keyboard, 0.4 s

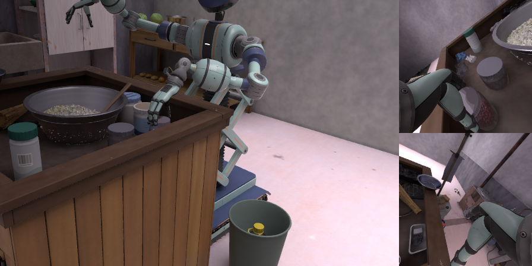R -605 270 1997, -10 100 -1, -98 -10 -14, 96, tips 15 -12 123, 21 106 124, 4 106 125, -13 107 122. L -120 519 1346, -1 100 -3, 59 3 81, 90, tips 15 5 125, 21 -99 126, 4 -100 125, -13 -100 122. Camera 1386, 3 39 92, 100 -7 0

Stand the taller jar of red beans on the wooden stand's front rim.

L> f4 w1 x3 thumb 0 -3 0 index 0 3 0 middle 0 4 0 ring 0 3 0
